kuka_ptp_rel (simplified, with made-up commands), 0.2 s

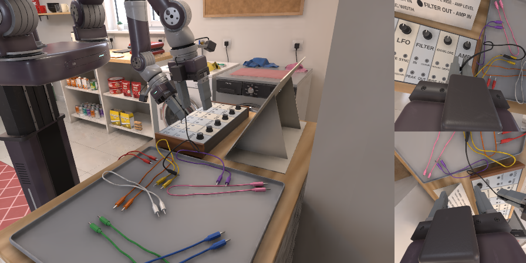R joints -1 37 21 85 5 26 117, 540 -173 1064, 18 4 -98, -85 50 -13, 65. L joints -33 46 30 102 16 -39 -1, 469 -31 977, 62 -20 -76, -31 -95 0, 10. Torso joints 879. Base. Camera 655 -825 1286, -16 89 -42, 99 16 -3

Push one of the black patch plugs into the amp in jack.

R: PTP_REL {A1 0.09, A2 4.64, A3 -3.23, A4 -6.11, A5 1.08, A6 8.41, A7 7.15}
L: PTP_REL {A1 -0.16, A2 0.40, A3 0.15, A4 -0.14, A5 0.22, A6 -0.44, A7 0.05}
L: GRIP(0.0)
